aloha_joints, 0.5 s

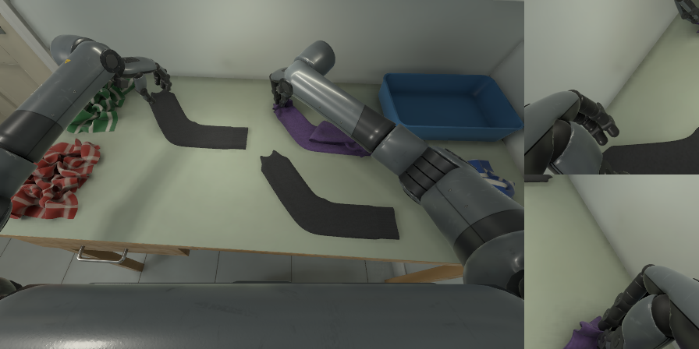R joints 47 26 -46 75 41 -57 16, 698 -55 830, 1 -1 -100, 86 51 1, 0, tips 17 32 124, 24 48 124, 6 47 125, -13 48 121. L joints 33 54 -27 87 69 -54 -10, 678 307 880, 8 -6 -100, -86 50 -10, 43, tips 17 -17 123, 26 -76 125, 6 -77 124, -15 -77 121. Torso joints 633. Base. Head 0 60. Camera 117 0 1371, 50 0 -87, 0 -100 0
[0.569, 0.949, -0.473, 1.517, 1.205, -0.942, -0.170, 0.45, 0.017, -0.017, 0.123, 0.026, -0.076, 0.125, 0.006, -0.077, 0.124, -0.015, -0.077, 0.121, 0.821, 0.457, -0.800, 1.315, 0.717, -0.987, 0.272, 0.00, 0.017, 0.032, 0.124, 0.024, 0.048, 0.124, 0.006, 0.047, 0.125, -0.013, 0.048, 0.121, 0.633, 0.000, 0.000, 0.000, 0.000, 1.051]

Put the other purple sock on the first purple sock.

[0.569, 0.949, -0.472, 1.519, 1.204, -0.941, -0.169, 0.45, 0.017, -0.016, 0.123, 0.026, -0.076, 0.125, 0.006, -0.078, 0.124, -0.016, -0.077, 0.121, 0.787, 0.599, -0.721, 1.519, 0.868, -1.071, 0.128, 0.00, 0.021, 0.062, 0.111, 0.023, 0.031, 0.116, 0.006, 0.039, 0.120, -0.013, 0.048, 0.121, 0.633, 0.000, 0.000, 0.000, 0.000, 1.050]
